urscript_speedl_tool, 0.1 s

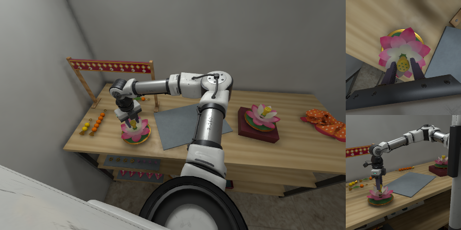R -208 561 417, 0 100 0, 75 0 66, 37. Base. Camera 661, 0 77 64, 100 0 0

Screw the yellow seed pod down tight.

speedl(in_tool([0.000, 0.000, 0.000, 0.00, 0.00, 0.00]), a=5)
rq_move(255)
set_base([0.000, 0.000, 0.00])
